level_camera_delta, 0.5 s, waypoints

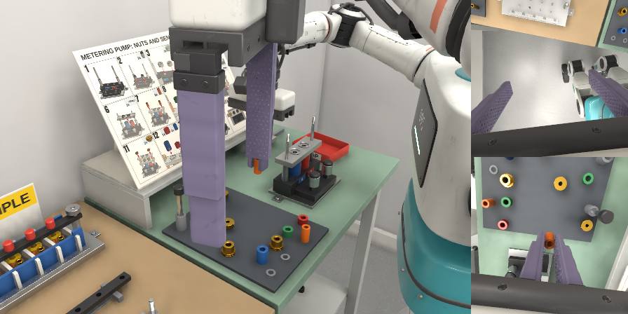R 49 420 766, -1 100 0, -80 -1 60, 16. L 2 184 303, 0 100 0, 31 0 95, 128. Base. Camera 549, 0 47 88, 100 0 0

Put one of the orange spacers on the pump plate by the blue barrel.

R568422572500500499485 L500500500 B500500500
